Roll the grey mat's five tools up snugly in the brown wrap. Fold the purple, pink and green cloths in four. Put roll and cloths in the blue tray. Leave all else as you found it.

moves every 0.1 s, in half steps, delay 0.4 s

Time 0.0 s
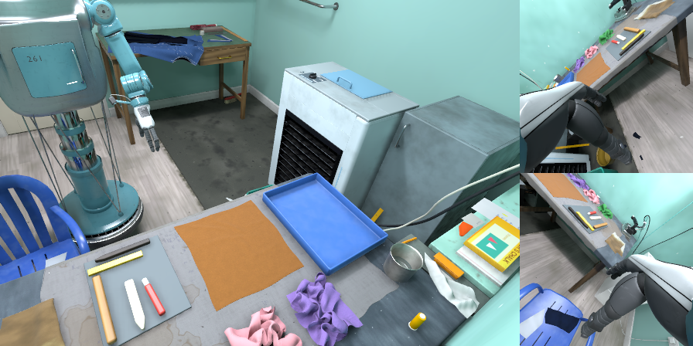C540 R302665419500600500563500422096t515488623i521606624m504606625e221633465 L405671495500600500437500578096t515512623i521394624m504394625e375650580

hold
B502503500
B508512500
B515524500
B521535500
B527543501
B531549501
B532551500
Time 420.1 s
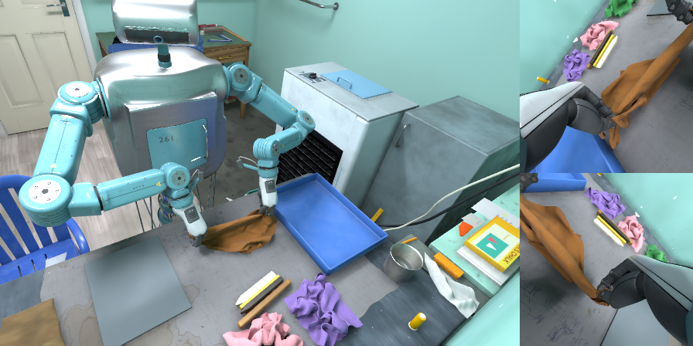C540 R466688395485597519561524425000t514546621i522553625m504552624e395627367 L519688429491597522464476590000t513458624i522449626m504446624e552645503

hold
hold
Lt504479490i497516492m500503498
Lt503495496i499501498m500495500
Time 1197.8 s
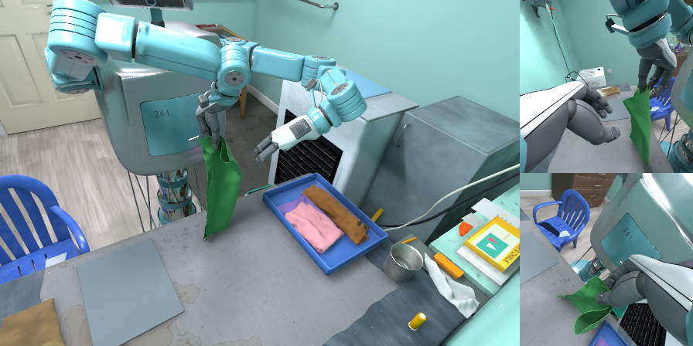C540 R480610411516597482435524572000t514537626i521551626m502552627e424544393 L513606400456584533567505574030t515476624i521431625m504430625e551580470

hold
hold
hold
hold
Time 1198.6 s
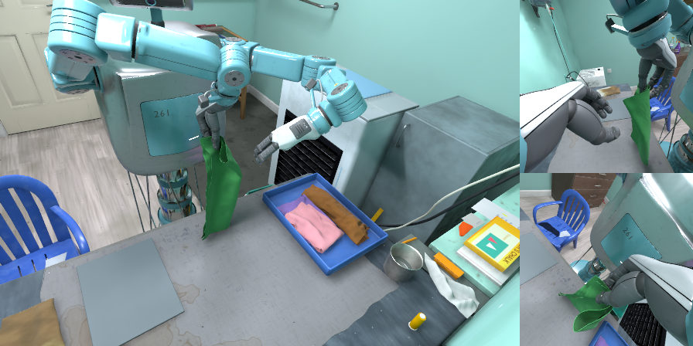C540 R480610411516597482435524572000t514537626i521551626m502552627e424544393 L513606400456584533567505574030t515476624i521431625m504430625e551580470

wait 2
L491498495504504497500t500503500i500497500m500497500
L479496488507508495500t500504500i500496500m500496500
L466496483510510494500
L457496483513512493500
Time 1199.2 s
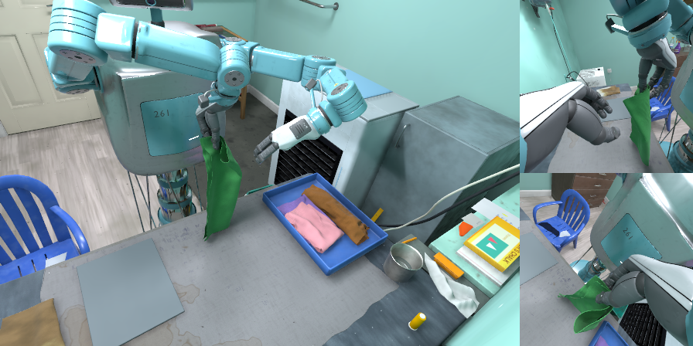C540 R480610411516597482435524572000t514537626i521551626m502552627e424544393 L513606400456584533567505574030t515476624i521431625m504430625e551580470

L452498484514514492500
L451500486514514492500
L456500489513512493500
L460504494512510495500
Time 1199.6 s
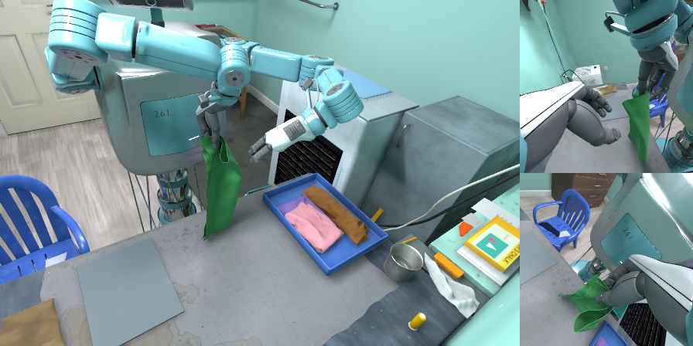C540 R480610411516597482435524572000t514537626i521551626m502552627e424544393 L511606398460583538570501572036t515478624i521428625m504427625e548578464

L463508497509508496500
L465512501509508496500
L473516508506506497500
L479518513
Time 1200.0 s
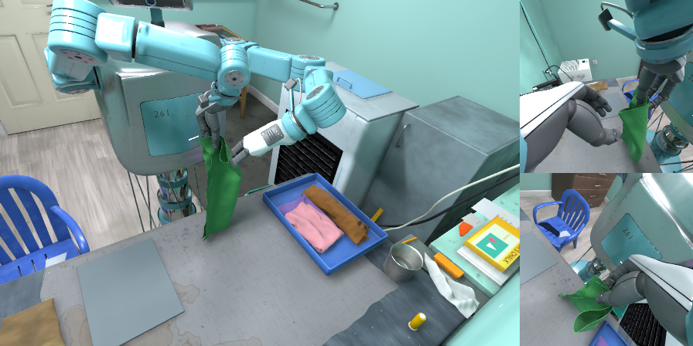C540 R480610411516597482435524572000t514537626i521551626m502552627e424544393 L500605395469580551577489563038t515479624i521427625m504427625e539576454

L486518517
L490518517500500500500
L491520516
L491520516
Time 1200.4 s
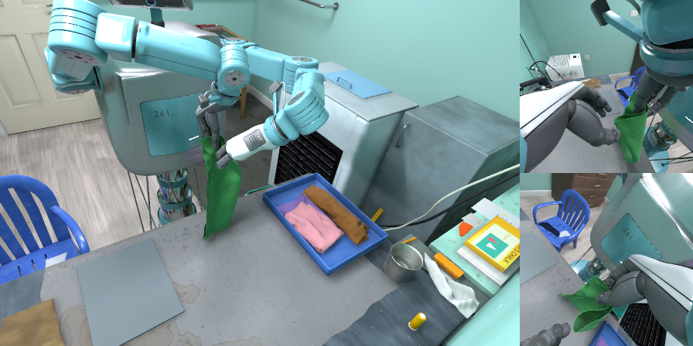C540 R480610411516597482435524572000t514537626i521551626m502552627e424544393 L493607396475578558580483558038t515479624i521427625m504427625e535576450

L493520517
L495518518
L499512511
hold
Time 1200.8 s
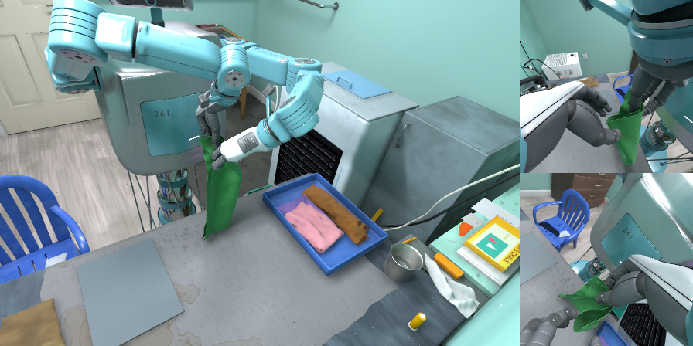C540 R480610411516597482435524572000t514537626i521551626m502552627e424544393 L490611400475578558580483558038t515479624i521427625m504427625e538578453

hold
hold
Lt500496500i500503500m500503500
Lt500495500i500505500m500505500
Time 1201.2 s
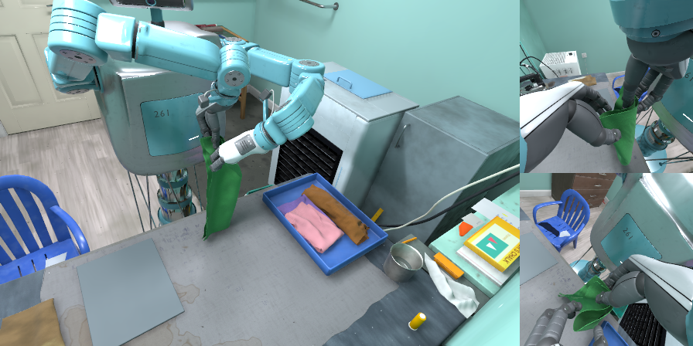C540 R480610411516597482435524572000t514537626i521551626m502552627e424544393 L489615403475578558580483558038t515479624i521427625m504427625e541579455

Lt500495500i500505500m500505500
Lt500496500i500505500m500505500
Lt500497500i500505500m500505500
Lt500497500i500505500m500505500
Lt500497500i500505500m500505500
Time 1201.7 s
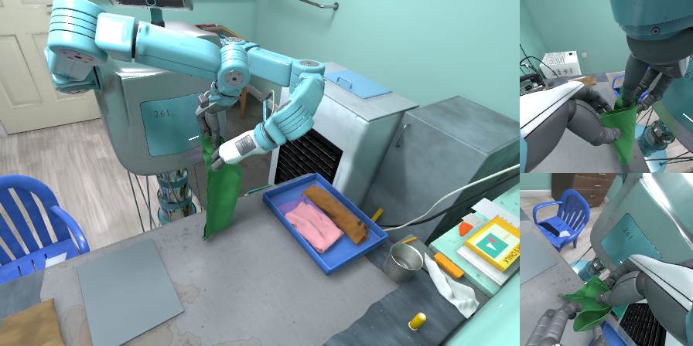C540 R480610411516597482435524572000t514537626i521551626m502552627e424544393 L489615403475578558580483558032t515477624i521429625m504429625e541579455

Lt500496500i500505500m500505500
Lt500496500i500505500m500505500
Lt500496500i500505500m500505500
Lt500496500i500505500m500505500
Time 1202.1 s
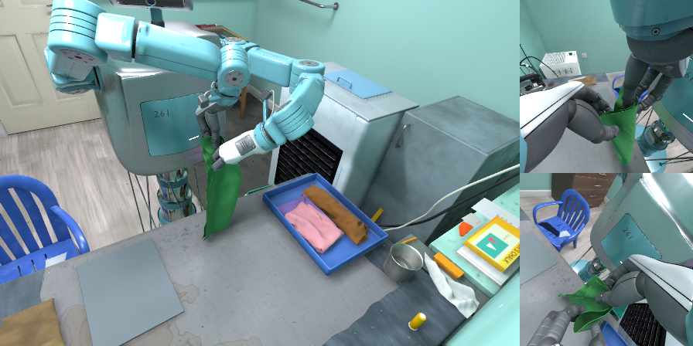C540 R480610411516597482435524572000t514537626i521551626m502552627e424544393 L489615403475578558580483558022t515472624i521436625m504435625e541579455

Lt500496500i500506500m500505500
Lt500496500i500506500m500505500
Lt500496500i500506499m500505500
Lt500496500i500506499m500506500
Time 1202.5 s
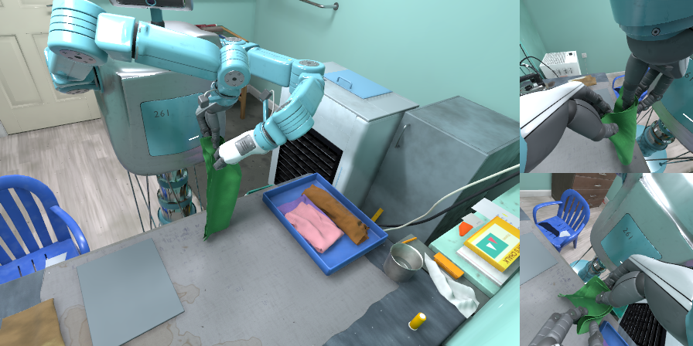C540 R480610411516597482435524572000t514537626i521551626m502552627e424544393 L489615403475578558580483558011t515468624i521442626m504442625e541579455

Lt500495500i500505499m500506500
Lt500493500
Lt500490497i499506498m501505497
Lt501479493i498512495m501509495
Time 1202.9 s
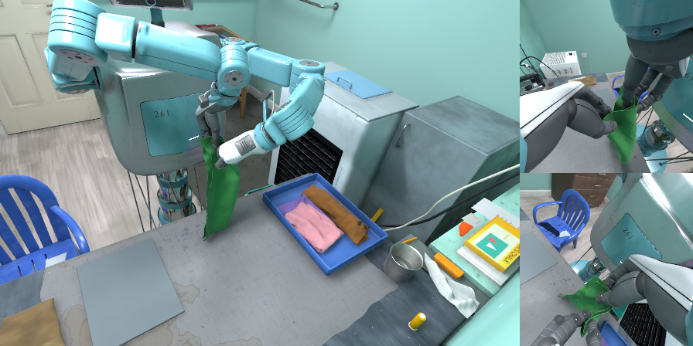C540 R480610411516597482435524572000t514537626i521551626m502552627e424544393 L489615403475578558580483558001t515464625i521448626m504447626e541579455

Lt502471488i497518492m501512493
Lt503471488
Li497518491
hold
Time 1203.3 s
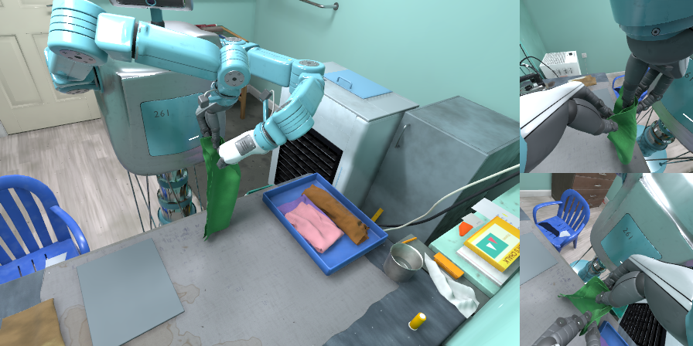C540 R480610411516597482435524572000t514537626i521551626m502552627e424544393 L489615403475578558580483558000t515465626i522450626m504449627e541579455

Lt502471488
hold
hold
hold
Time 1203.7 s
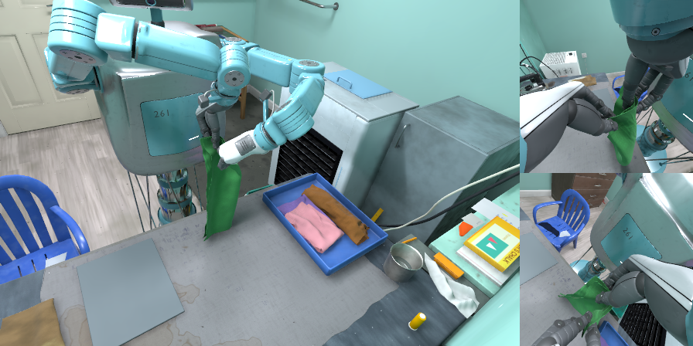C540 R480610411516597482435524572000t514537626i521551626m502552627e424544393 L489615403475578558580483558000t516464626i522451625m502451626e541579455

hold
hold
hold
hold
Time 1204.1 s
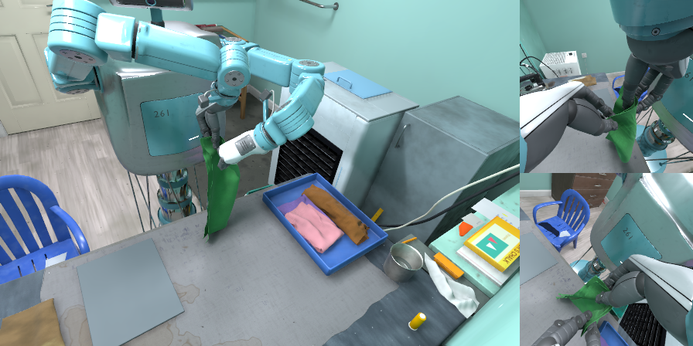C540 R480610411516597482435524572000t514537626i521551626m502552627e424544393 L489615403475578558580483558000t516464625i522450626m502451626e541579455

hold
hold
hold
hold
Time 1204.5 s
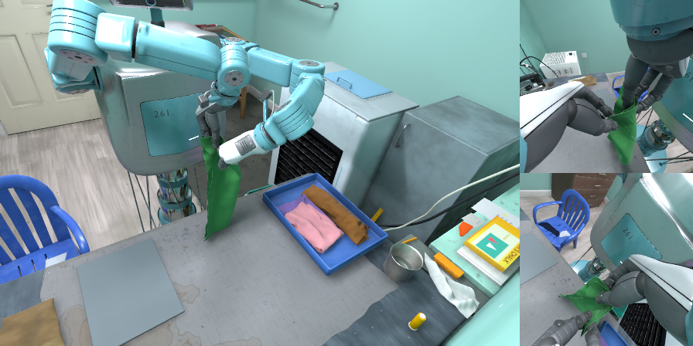C540 R480610411516597482435524572000t514537626i521551626m502552627e424544393 L489615403475578558580483558000t516464625i522450626m502451626e541579455

hold
hold
hold
hold
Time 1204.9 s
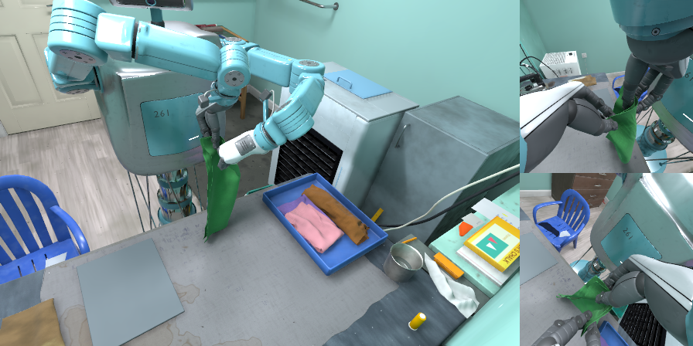C540 R480610411516597482435524572000t514537626i521551626m502552627e424544393 L489615403475578558580483558000t516464625i522450626m502451626e541579455

hold
hold
hold
hold
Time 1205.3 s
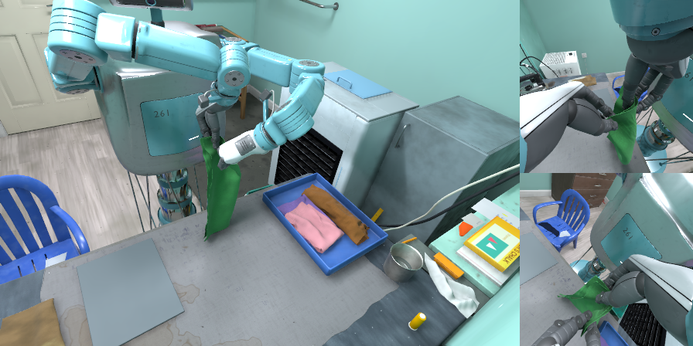C540 R480610411516597482435524572000t514537626i521551626m502552627e424544393 L489615403475578558580483558000t516464625i522450626m502451626e541579455

hold
hold
hold
R503496499501502498500 L504496500497498501500
R504494500502504497500 L508492502494494503500
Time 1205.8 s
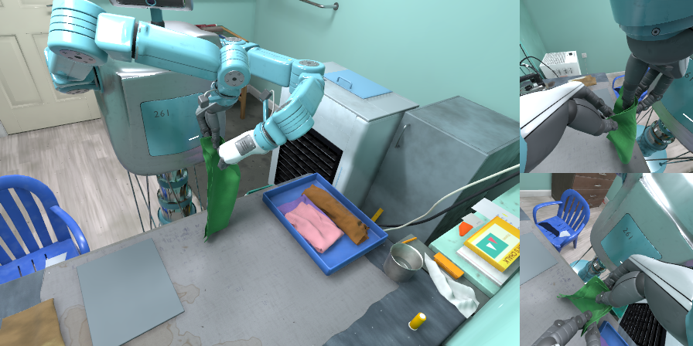C540 R480610411516597482435524572000t514537626i521551626m502552627e424544393 L489615403475578558580483558000t516464625i522450626m502451626e541579455

R507490499506506494500 L514486503489490508500
R510488499507508492500 L518484505488488509500
R512486500508508491500 L522484506486486508500
R513486501508508491500 L523484508486486508500
R515486502508510491500 L525484509486486508500
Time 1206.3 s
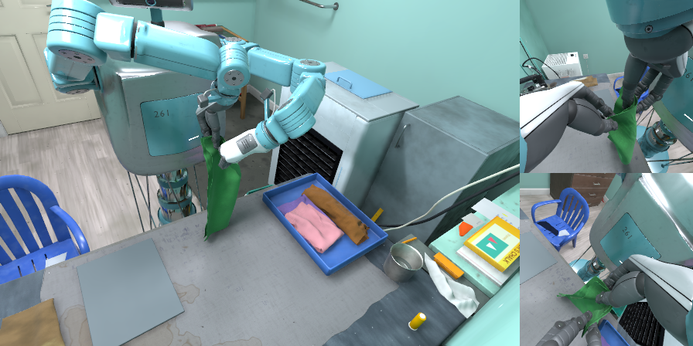C540 R480610411517597482437524573000t514537626i521551626m502552627e423544393 L490614403473579556579485560000t516464625i522450626m502451626e542579457

R519486504508510491500 L525482509486484508500
R519486504509510489500 L526484510484484507500
R519488504509510489500 L527484513485484506500
R519490506509510489500 L528484516485484506500
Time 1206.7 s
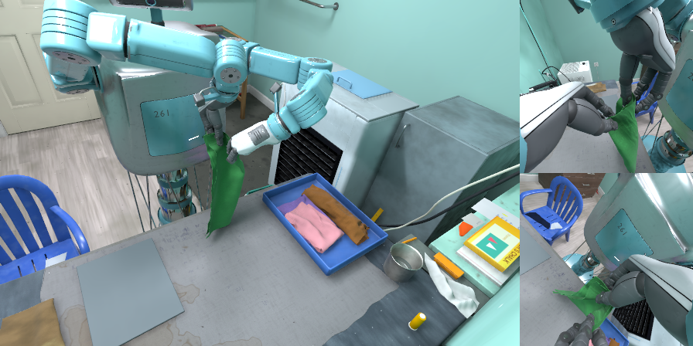C540 R483607411522597486443524578000t514537626i521551626m502552627e421544391 L494611403464582545573496568000t516463625i522450626m502451626e548580465

R521490507509510489500 L530484517485484506500
R523490508509512489500 L531486518485482506500
R523490508510512490500 L531486518486482504500
R523492508510512490500 L530488519486482504500
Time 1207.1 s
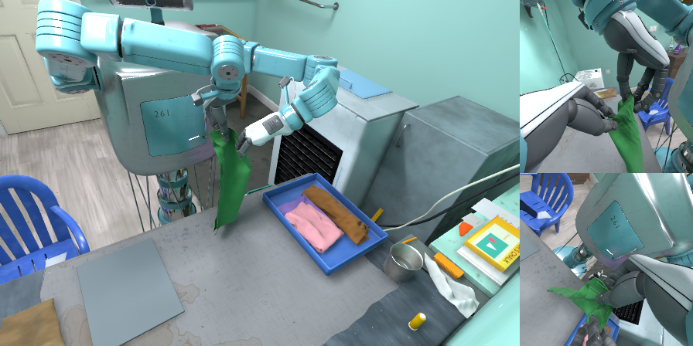C540 R487604412529595490451523584000t514537626i521551626m502552627e420544390 L499607405455584531565507576000t516463625i522450626m502451626e554581476

R525492509510512487500 L531488522486484504500
R525492512510512487500 L533488523487482502500
R526494515510512487500 L535488524487482502500
R531494515510512487500 L535488527488482500500
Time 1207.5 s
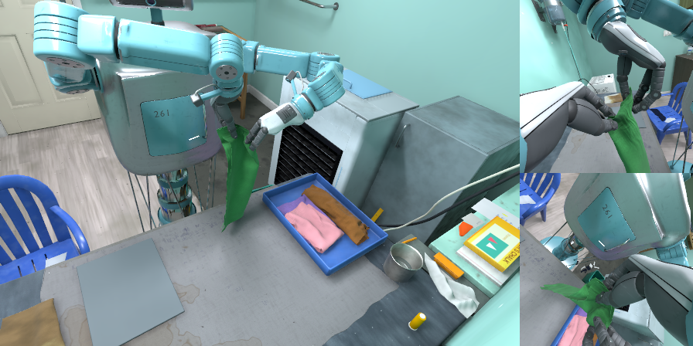C540 R492602414535593494459521589000t514537626i521551626m502552627e419545389 L506604408449585516554518582000t516463625i522450626m502451626e559582488

R532494516509510489500 L537490528488482500500
R531496518509510489500 L539490529489480499500
R533496519510512487500 L538490531490480497500
R533496519510512487500 L538488531490480497500
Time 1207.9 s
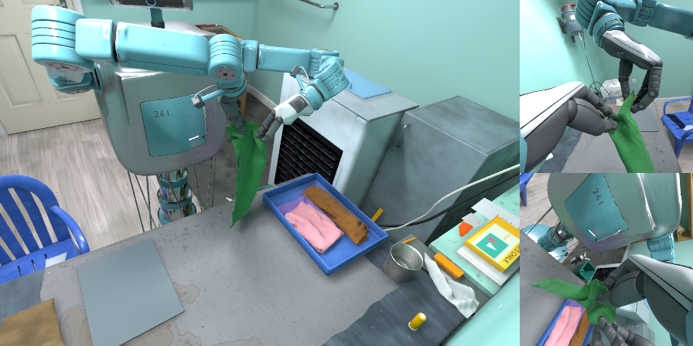C540 R497601416542591497468518593000t514537626i521551626m502552627e419546387 L511602412447585502544526586000t516463625i522450626m502451626e561583501

R535496520510512490500 L539490529492480498500
R535498520510510490500 L541494530492480498500
R535498520509510489500 L540494532493482496500
R535498520510512487500 L538494531491482495500
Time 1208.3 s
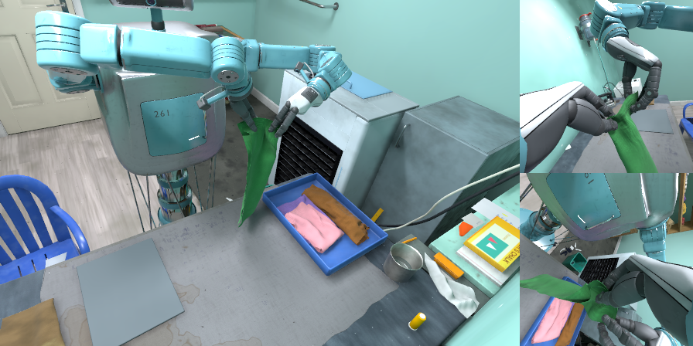C540 R505599420551586499479514597000t515537626i521551626m502552627e420548387 L521599418448584486531533589000t516463625i523450626m502451626e561583515

R534498521510512487500 L538494531491480495500
R536498522509510489500 L538498531493480496500
R536500522509510489500 L538498531493482496500
R535502524509512489500 L539500533493482496500
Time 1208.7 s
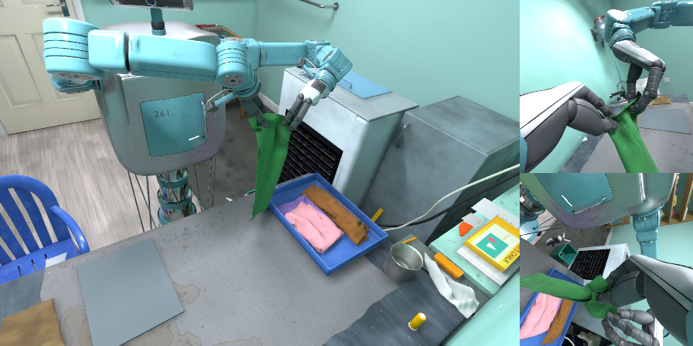C540 R513599424557582500487508599000t515537626i521551626m502552627e422550388 L529598424453584474518539590000t516463625i523450626m502451626e558583527

R532502525509512489500 L536500534493482496500
R531504527508510491500 L532502537493482496500
R530506528508510491500e516516504 L531502538494484494500
R529506530507510488500e515520502 L530504540496484495500
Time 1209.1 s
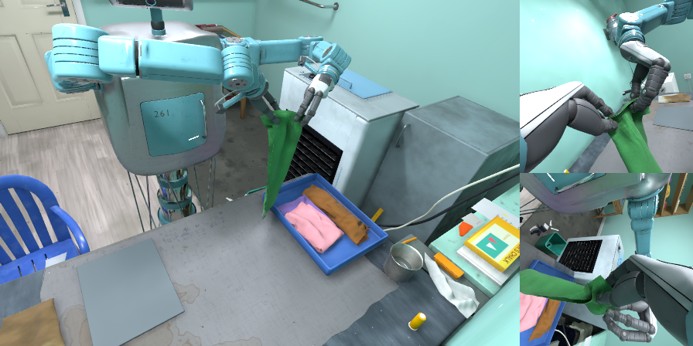C540 R521598429564577501496502600000t515537626i521551626m502552627e425552388 L537597430460584462507543590000t516463625i523450626m502451626e554583539

R526508531509508489500e517522503 L530504540496484495500e467508546
R525508533508508491500e517526503 L528504541496484495500
R527508534508510491500e521522507 L527504543496484495500i496519491
R525508533508510491500e520518509 L525506542496484495500
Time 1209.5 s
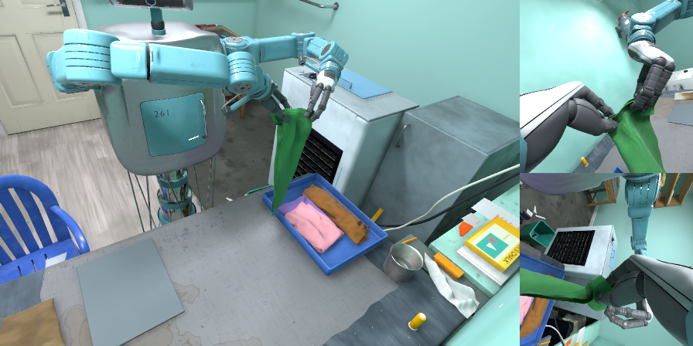C540 R528599435569572500504497600000t515537626i521551626m502552627e429555390 L545597437469583454497548588000t516463625i523450626m502451626e548583549

R524508534505508491500e519518511 L524506543496484495500
R524510534505508491500 L524506543496486495500
R523510533508508491500 L525506542496486495500
R519510527507508492500 L522506538497488496500
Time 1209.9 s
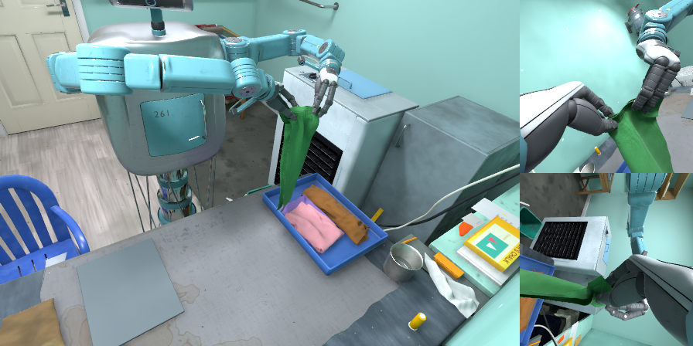C540 R534601442574567499510491599000t515537626i521551626m502552627e433560391 L551598446477582448488551585000t516463625i523449626m502451626e541584559

R515508522504506493500e511502513 L516504529497490496500
R509504512e508506507 L509502517
Re503504502
hold
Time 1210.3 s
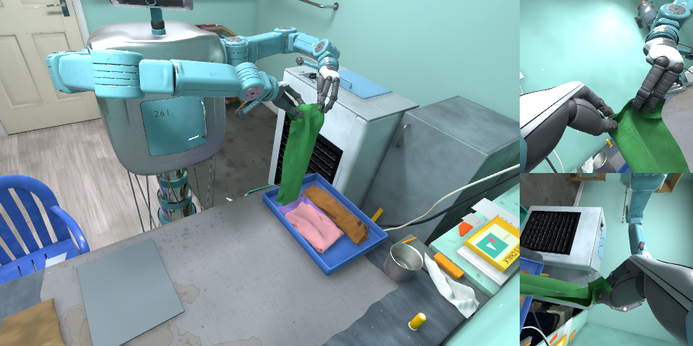C540 R539602449578563498515485598000t515537626i521551626m502553627e437562394 L557599454486581443481555582000t516463625i523449626m502452626e532585566

hold
hold
hold
hold
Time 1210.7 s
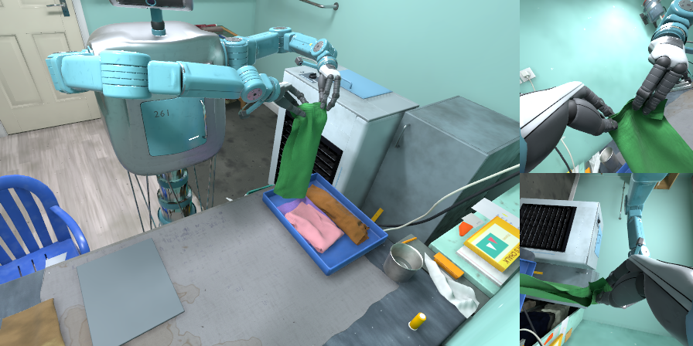C540 R542603452580560497517483597000t515537626i521551626m502553627e439563396 L559600458490580441478556580000t516463625i523449626m502452626e529586569

hold
hold
hold
hold
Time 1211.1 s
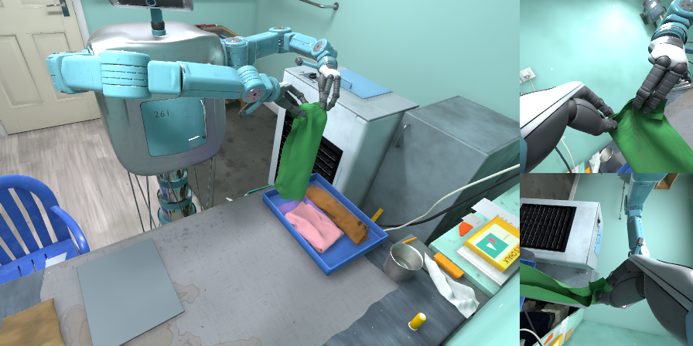C540 R542603452580560497517483597000t515537626i521551626m502553627e439563396 L559600458490580441478556580000t516463625i523449626m502452626e529586569

hold
hold
hold
hold
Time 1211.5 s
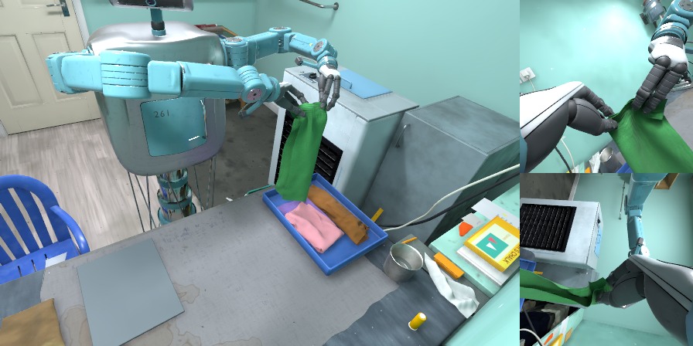C540 R542603452580560497517483597000t515537626i521551626m502553627e439563396 L559600458490580441478556580000t516463625i523449626m502452626e529586569

hold
hold
hold
hold
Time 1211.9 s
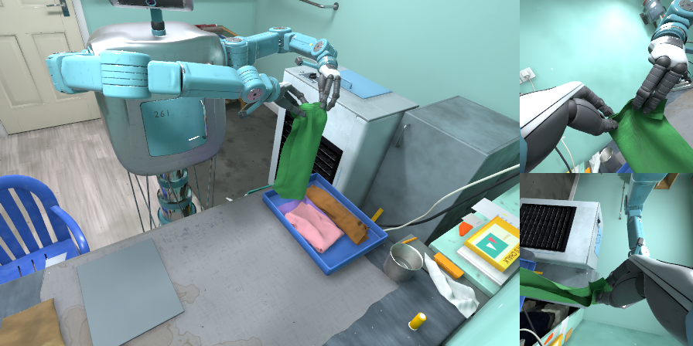C540 R542603452580560497517483597000t515537626i521551626m502553627e439563396 L559600458490580441478556580000t516463625i523449626m502452626e529586569

hold
hold
hold
hold
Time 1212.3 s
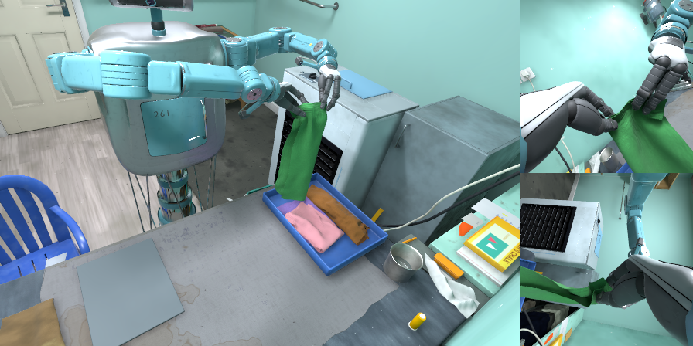C540 R542603452580560497517483597000t515537626i521551626m502553627e439563396 L559600458490580441478556580000t516463625i523449626m502452626e529586569

hold
hold
hold
hold
